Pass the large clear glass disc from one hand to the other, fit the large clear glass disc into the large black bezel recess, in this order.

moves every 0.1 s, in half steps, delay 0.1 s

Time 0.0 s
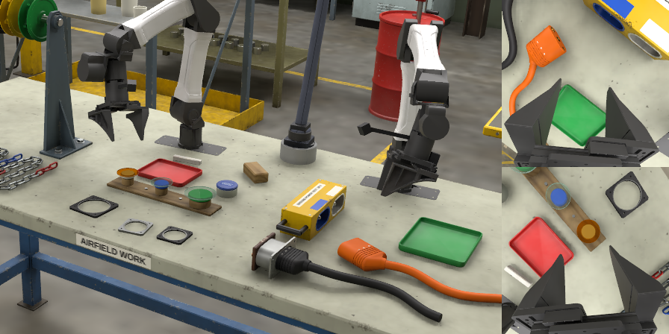C523 R437694734514590458417488446075 L587693674475593475497525597075

hold
R502498499497492503500 L492494500496508499500
R507494496493478506500 L478488502488520495500
R510490493489462512500 L460480507481536493500
R510486491484450517500 L447476511476550490500
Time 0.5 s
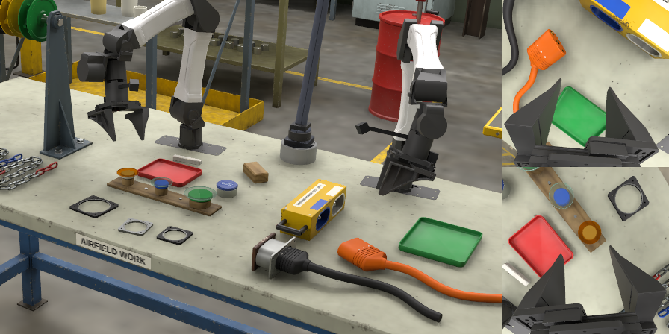C523 R438693734516589457421485440075 L585692675474593474504528596075

R512484492481440522500 L437478514474558489500
R516482491480436524500 L432482515474562489500
R518482491480434524500 L428484518474564489500
R518482491478432525500 L427484521473566487500
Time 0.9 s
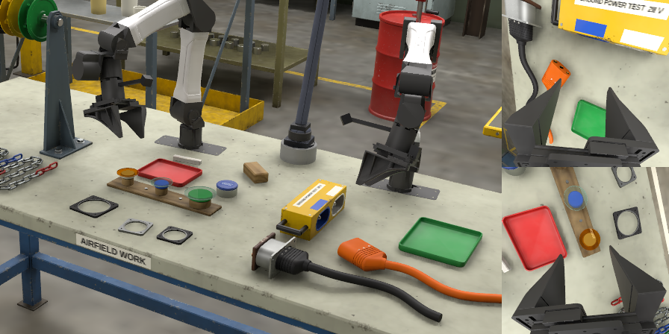C523 R440690733520586454454467418075 L573689678470590470541541582075

R519484493478432525500 L427486521471566487500
R519484493476432526500 L426490519470566488500
R519484493474434526500 L424492519470566488500
R518484491474434526500 L424494519470566490500
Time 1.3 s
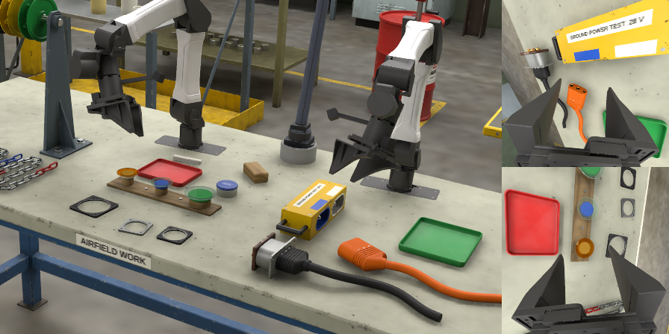C523 R443688732526584452490453412075 L562687681465588468568548556075

R518482491475436528500 L423494520468566490500
R518482491473436529500 L424496519468564490500
R519482493472436527500 L423496522466564491500
R519484493470436527500 L423498522466564491500
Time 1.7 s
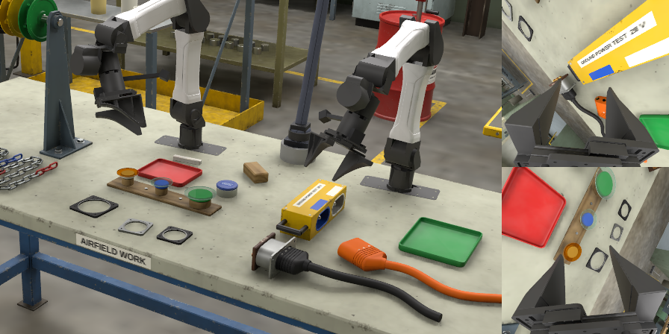C523 R446685730531581450531441425075 L548686685457584468585550516075

R519482493470436527500 L423502522464564491500
R519480493466436528500 L421506521465564493500
R516478491466438528500 L421508522465562493500
R516480491466440528500 L421508522463562494500
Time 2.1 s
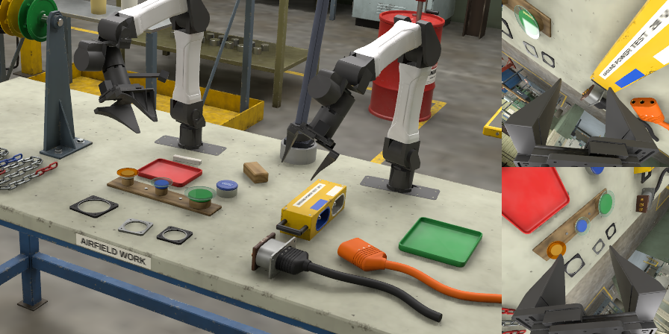C523 R449682729537577448565438455075 L535687689449580469586545473075

R516478491465440529500 L420510525462562496500
R517478493465440529500 L418514525462562496500
R519478493463440529500 L416518526462562498500
R521478494461440530500 L413520525460562499500
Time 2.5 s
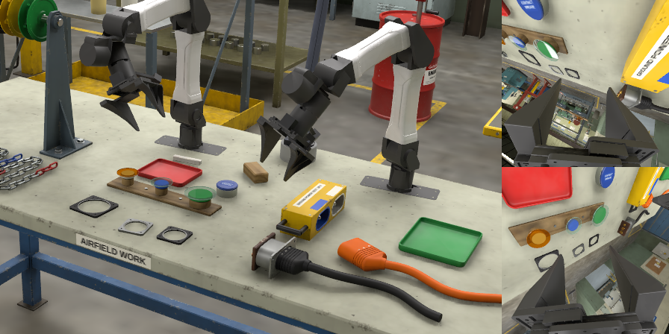C523 R452679728544573448585448499075 L520690694439574473567530432075

R521478494461442530500 L412524525461562501500
R521478492461442530500 L410530526459562501500
R521478492459442530500 L409538524461556503500
R521478492458444529500 L412548519467550501500
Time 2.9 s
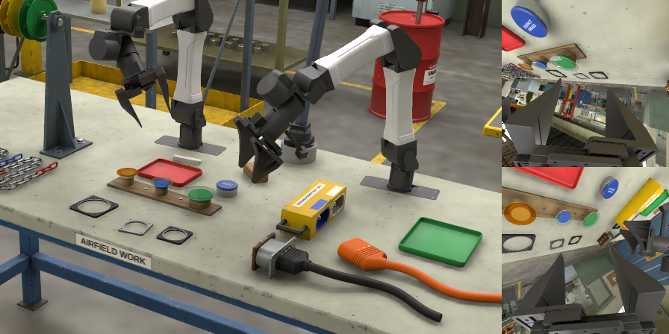C523 R456676727550569448586468540075 L505695698430568479537510408075

R519478493460446526500 L422552512475536501500
R517482493462450526500 L438552503485520500500
R515484496467458522500 L460538499
R513486496473466516500 L479522498498504501500
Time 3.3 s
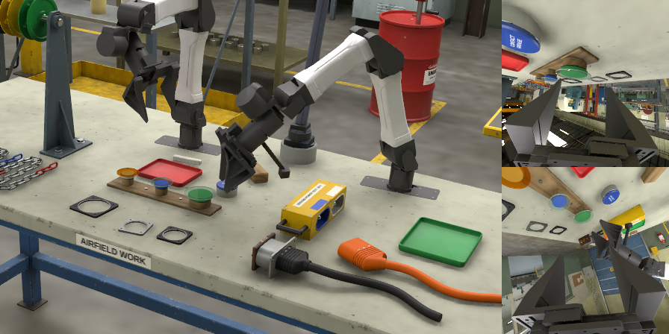C523 R458673726555566448574489566075 L495702699427566483523500403075

R510490497482478511500 L489508499
hold
hold
hold
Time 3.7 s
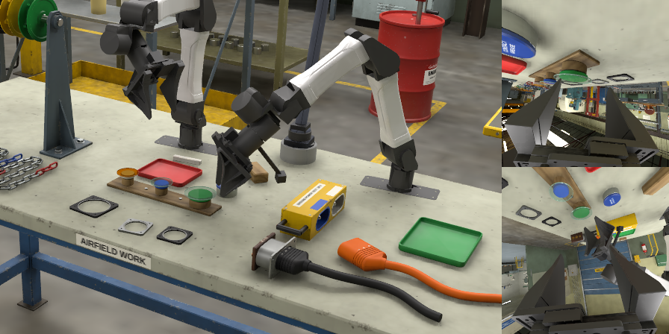C523 R459672725557564449566501575075 L494704698427566483522500403075

L487516512502502501497
L479530521507502504500
L465534524508502506500
L456528521509500508500
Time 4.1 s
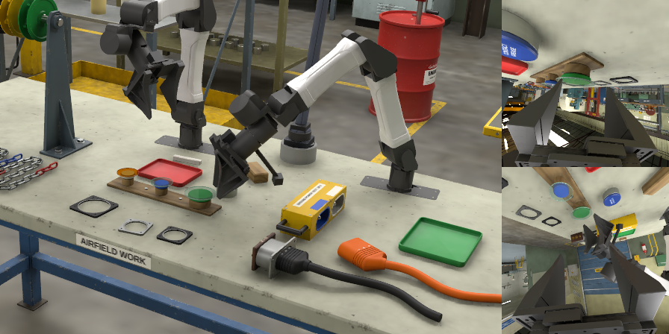C523 R459672725557564449567501575075 L491707701425565485522503402072

L458524514
L466520505
L480514502
hold
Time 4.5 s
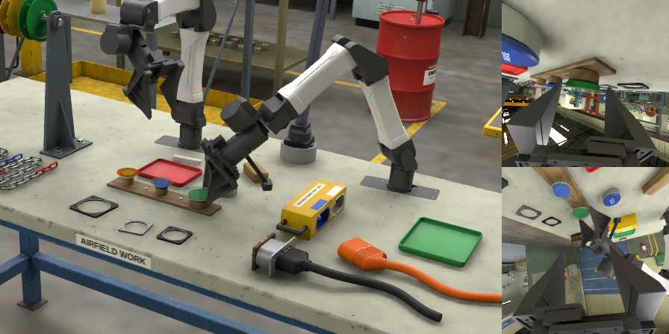C523 R459672725557564449567501575075 L485711702424564487522506403072

hold
hold
L495504504502500499497
hold
hold
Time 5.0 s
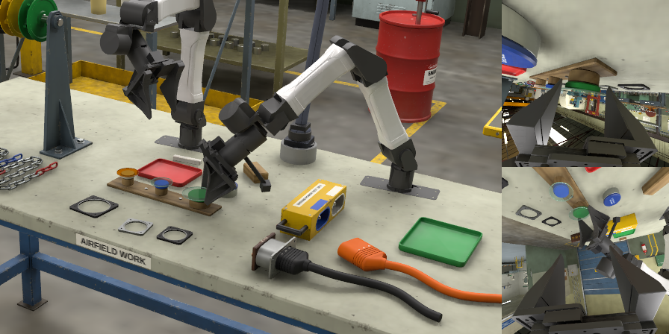C523 R459672725557564449566501575075 L485711702424564487522506403072

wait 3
R508500491500494500500 L498476499498504501500
R513504482502488501500 L500448494499506502500
R521506471504484501500 L505422496497516503500
R526508466503482503500 L509406495497524503500
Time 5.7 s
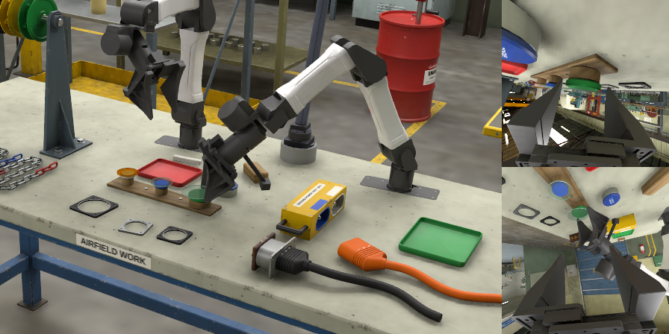C523 R460672724558565451564500577075 L485708701424564487521505402071

R529506463503480503500 L512406492495530504500
R532506460503478503500 L514418492494534502500
R532506458503478503500 L519442493496536499500
R534506457503478503500 L521460494497536497500
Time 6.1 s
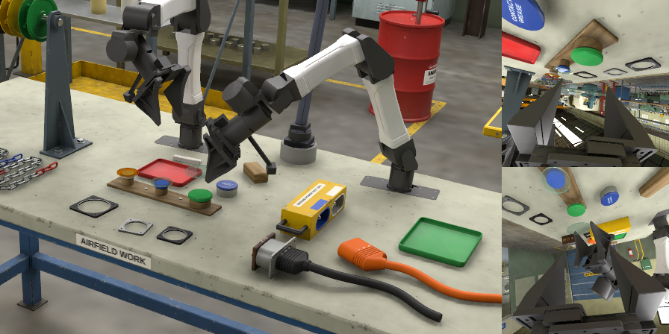C523 R465674717563566460554500584075 L487694700423564501502503400071

R534506457501476504500 L521462494498538499500
R535508457501476504500 L521464494496538501500
R537512456501480504500 L521466492496536501500
R539516460501484504500 L521472492498532499500
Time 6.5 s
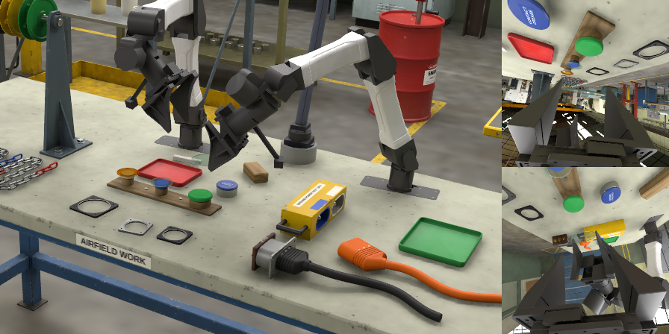C523 R470674711566568468543500590075 L491688700426565515482502402071

R537520469 L517476493498526499500
R536522479502494501500 L513482494498520499500
R529518485500498500500 L507488496500514500500
R523514492
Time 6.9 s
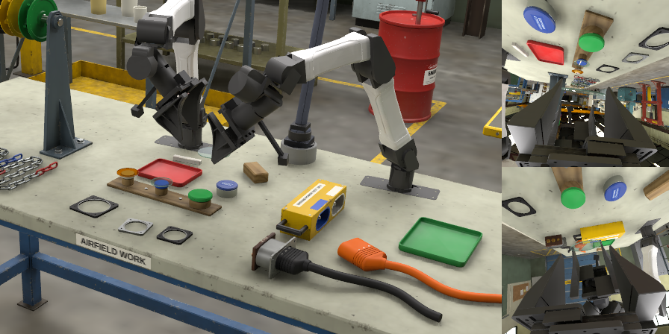C523 R477677705567569474537500593075 L494684699430566526466500406071

R513510496500500500500
hold
hold
hold
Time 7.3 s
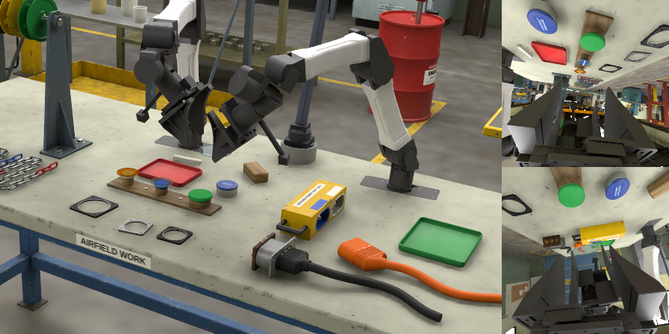C523 R480679704568569474536500593075 L495684699431566528463501407071

R513504496498500499500
R526510490495500497500
R537516485495500495500
R541518484493500496500
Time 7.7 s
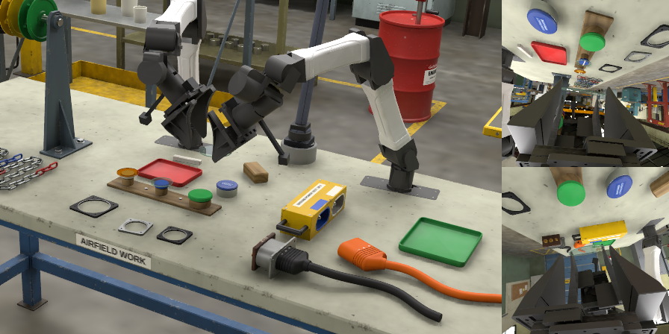C523 R483681703569567472536501593075 L495684699431566528463501407071

R535518486
R528514488496500499500
R519506493496500499500
hold
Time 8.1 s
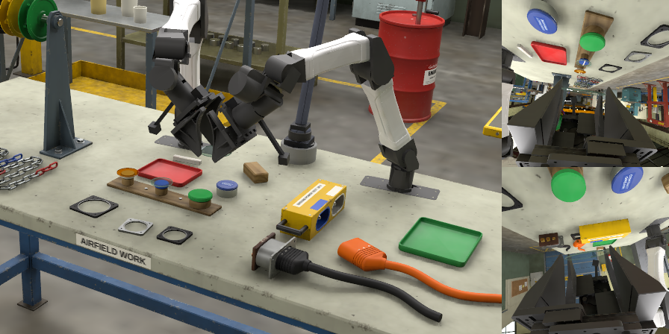C523 R488684700569566471537503593075 L495684699431566528463501407071

hold
hold
R509508495500500500497
R514516492501500502500
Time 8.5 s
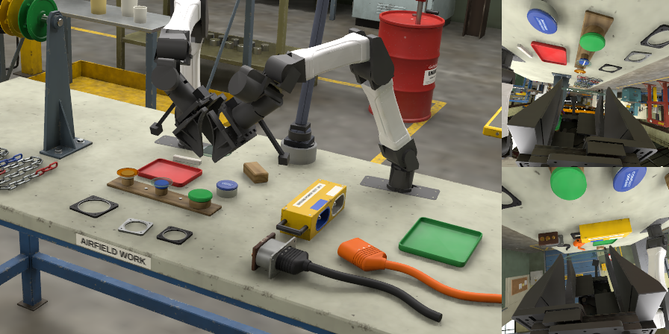C523 R488684700569565470537504593074 L495684699431566528463501407071

R515516494502500501497
R511512495
hold
hold
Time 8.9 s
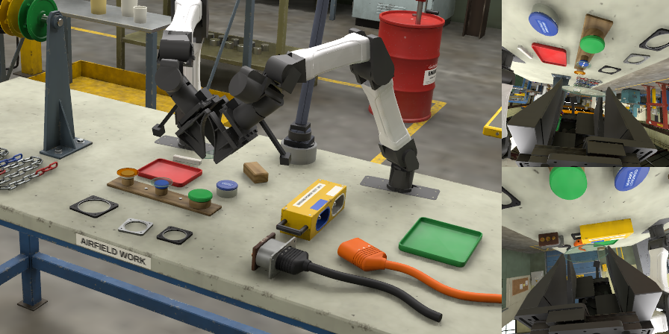C523 R490685699569566470537504593069 L495684699431567528464501407071

L491494498499502504500
hold
R505510496502498499503
L493494498
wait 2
R496504501496500493497
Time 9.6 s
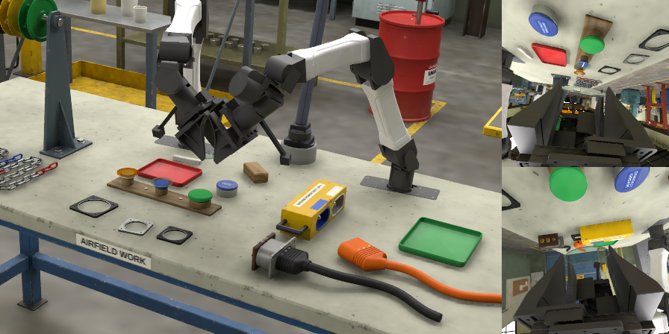C523 R490685699569566470537503593072 L496684699431567527464501407071

R488504503492500486509
R491508505490498478500
R495508504488498474500
R498506501488500472500
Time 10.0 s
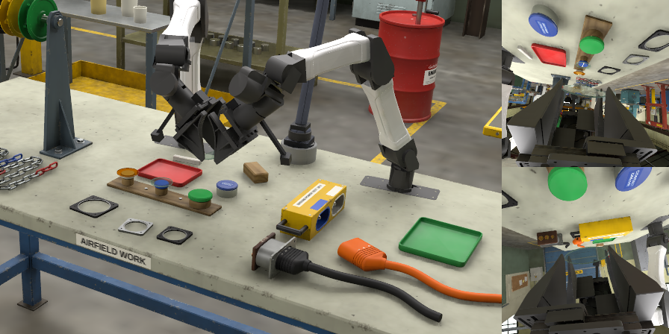C523 R488687700575559468537503593071 L496684698431568527464501407071

R500502500488500474500
hold
hold
hold
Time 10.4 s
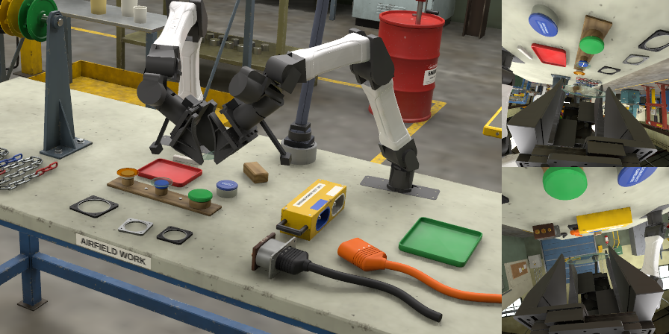C523 R488688699581547466537503593071 L496684698431568527464501407071

hold
R502496499496500495500
R504496499493500491500
R505494496491500490500
R507494496491500490500
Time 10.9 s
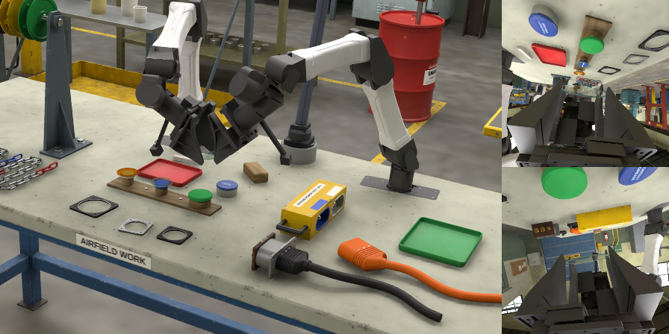C523 R489688699583544465537504593071 L496684698431568527464501407071

R511496495
R513498496498500499500
R511494495
R512492492
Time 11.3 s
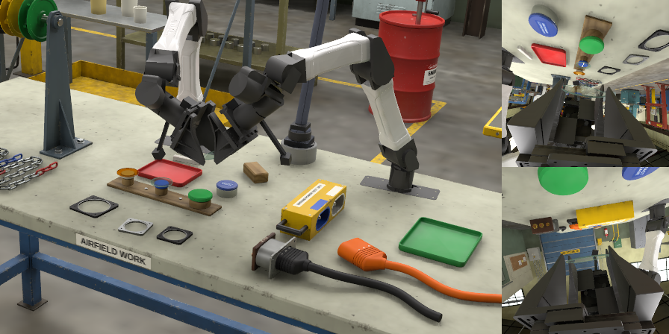C523 R490688699584541464538504592071 L496684698431568527464501407071

hold
hold
hold
R507490496496498499497
hold
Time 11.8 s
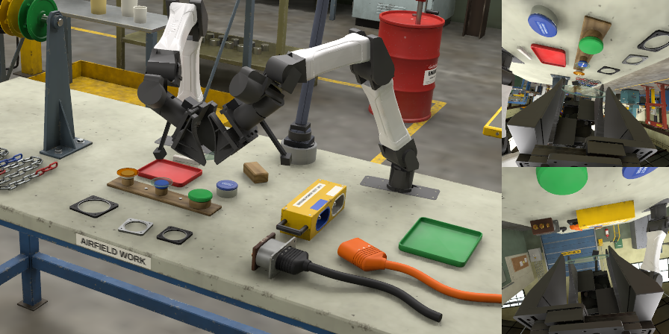C523 R491688698583542464538504592071 L496684698432568527464501407071

hold
hold
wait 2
L490492501500502506504
hold
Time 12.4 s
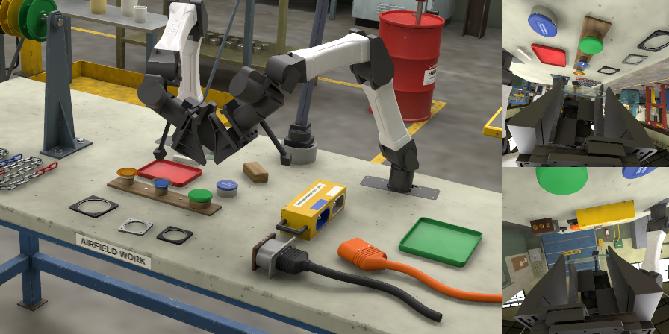C523 R491688698583542464538504592070 L496684698431567527464501407075

L492494502501502504500
hold
hold
R507492496
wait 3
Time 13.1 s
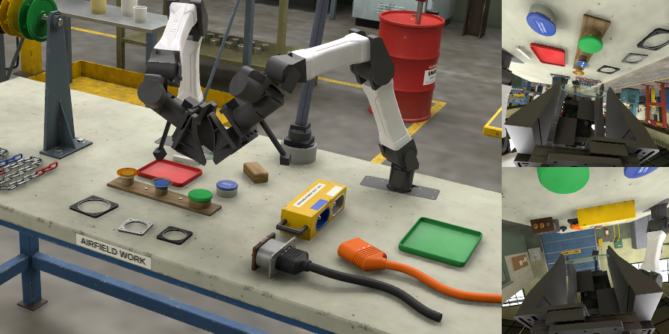C523 R491687698583541463538505592070 L495684698431567527464500407075

R480498510502504501500 L520494496
R452504520507514502500 L547492489
R433504519513526502500 L577490484501496502500
R422500510516536504500 L595484477499486504500
R425498500518544505500 L606484478499476504500
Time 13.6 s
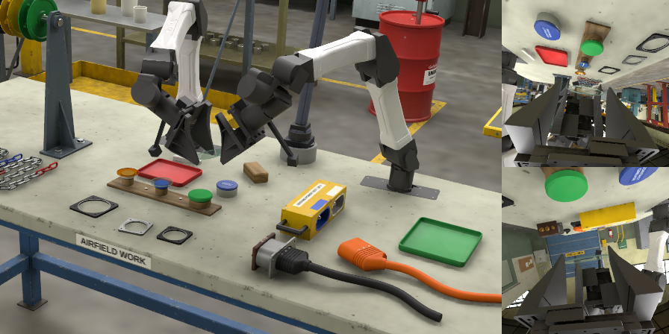C523 R483688700579545458547500588070 L504683696430567526465501406075

R428500496521548507500 L609484481499468504500
R431498493521550507500 L607486488499462504500
R431498491521550507500 L606486491499460504500
R432502494525550507500 L606486493501460504500
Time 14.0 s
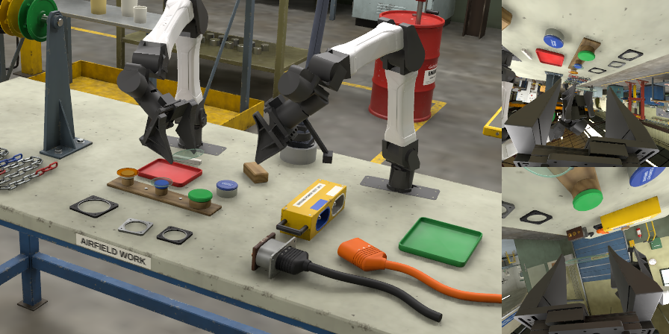C523 R470688699563554444570493571070 L523680693425565512484500401075

R430508497527550507500 L610486494501460504500
R432502494525550507500 L611486495501460502500
R431502493523550506500 L610488498501460502500
R431502493523552508500 L603490496501462502500
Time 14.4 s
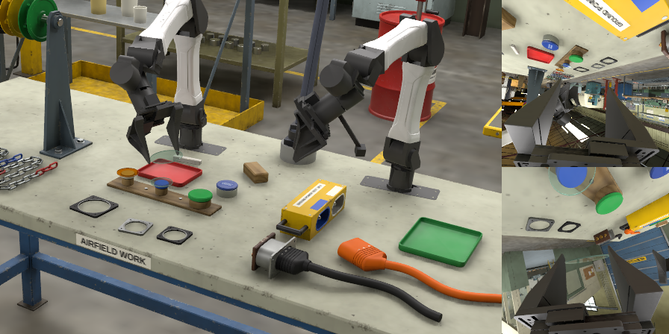C523 R460690699545564438586487549070 L539678692423563496505500400075

R429504493523552508500 L596492495501464502500
R430506495523552508500 L580494496501468502500
R430508495523550506500 L562496497501476502500
R428514496523550508500 L537498500501486502500
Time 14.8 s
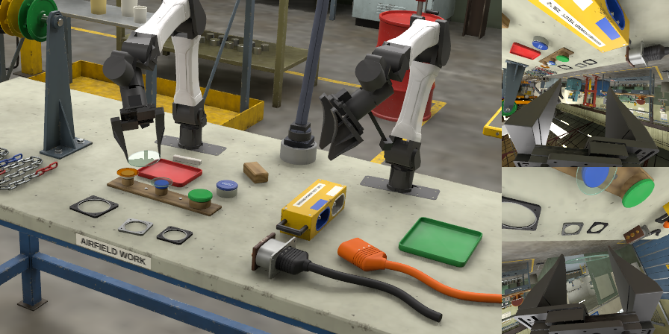C523 R448691698522575437597486519070 L555676691424562480526500403075

R426522496523550508500 L518500499502492501500
R427534498523550508500
R427548500523550508500
R431562499521548507500
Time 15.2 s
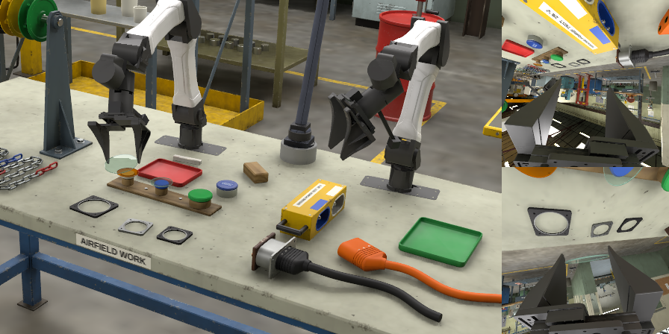C523 R436694698501584445599491488070 L560675690425562475532500405075

R435570498517544508500
R446570499514534506500
R460560499509524504500
R475538501505514503500
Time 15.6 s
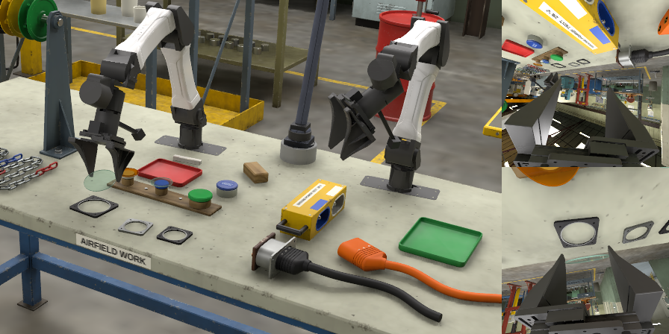C523 R426706698485589457592498462070 L560675690425562475532500405075

R487518498502508501500
R494508500
hold
R498506499
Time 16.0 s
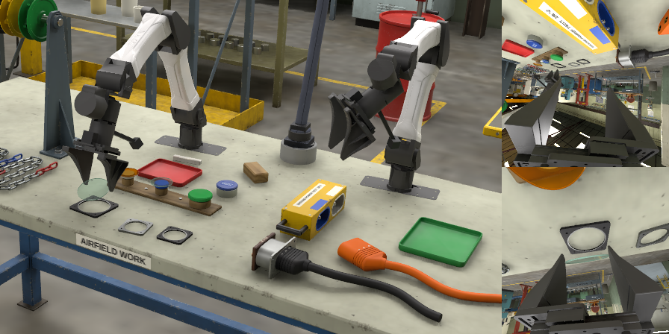C523 R423710698482590461590499457070 L560675690425562475532500405075

R501518496
R500530494500500500500
R500534494
R501532496
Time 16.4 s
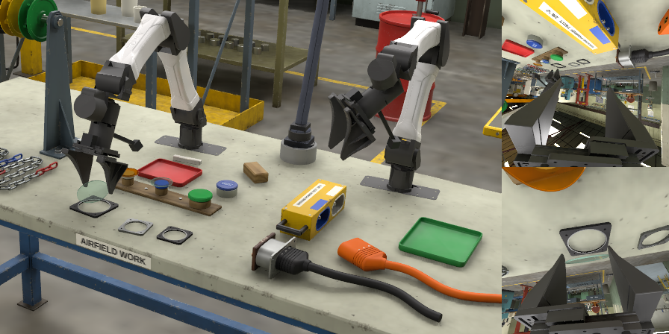C523 R423713697482590461590499457070 L560675690425562475532500405075

R501520496
hold
hold
hold
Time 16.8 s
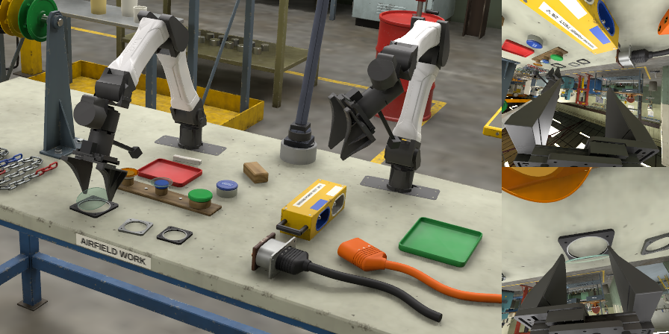C523 R423716697482590460590499457070 L560675690425562475532500405075

R505506496502500501500
R507508496
R505510496
R503510495
R501510496
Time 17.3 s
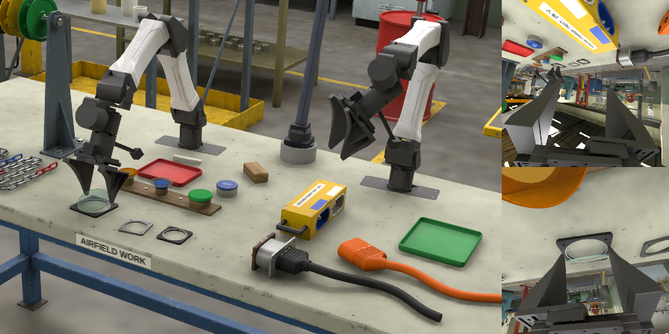C523 R424717697482591462590500457070 L560675690425562475532500405075

R501512498
R502512499
R502512499
hold
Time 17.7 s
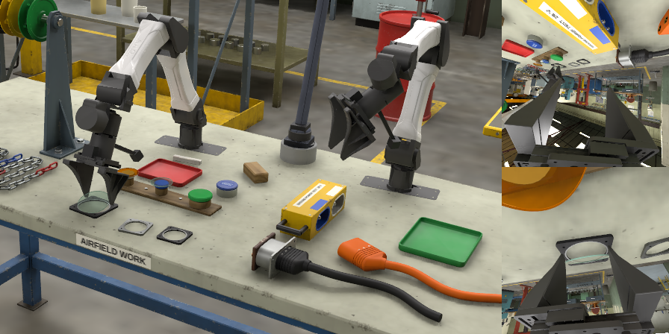C523 R424718696481590461590500457070 L560675690425562475532500405075

hold
hold
R504496499
R504488499
R499488498
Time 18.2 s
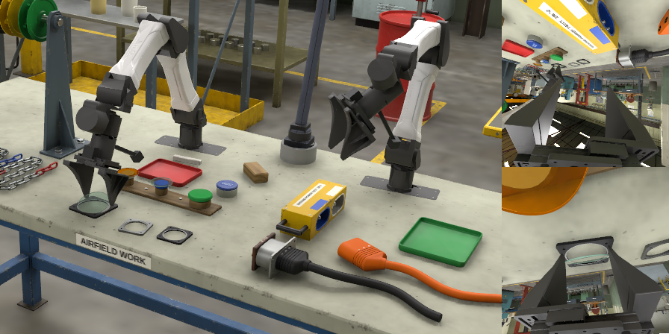C523 R424718697481590461590500457070 L560675690425562475532500405075

R495490495498500499500
hold
hold
hold
